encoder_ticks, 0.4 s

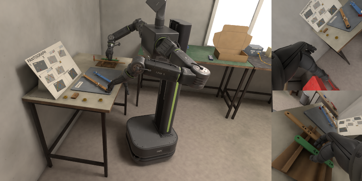R joints 84 101 -114 94 133 -57 -97, 311 -483 35, 0 0 -100, 41 91 0, 33, tips 12 16 105, 20 62 105, 5 62 105, -8 34 56, -18 33 50. L joints 127 103 -120 124 92 -62 -8, 398 371 194, 0 0 -100, -87 50 0, 81, tips 13 10 103, 18 -89 104, 3 -90 105, -11 -90 102, -24 -88 86. Torso joints 665. Base. Camera 560 1164 699, -26 -81 -52, -96 27 6
3001,3200,756,3119,3557,1401,950,33,12,16,105,20,62,105,5,62,105,-8,34,56,-18,33,50,3491,3222,679,3458,3090,1338,1957,81,13,10,103,18,-89,104,3,-90,105,-11,-90,102,-24,-88,86,665,0,0,2048

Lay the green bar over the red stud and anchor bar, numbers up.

3001,3198,754,3113,3559,1395,941,21,12,22,105,20,54,105,5,57,105,-8,34,56,-18,33,50,3491,3222,680,3458,3090,1338,1957,81,13,10,103,18,-89,104,3,-90,105,-11,-90,102,-24,-88,86,665,0,0,2048
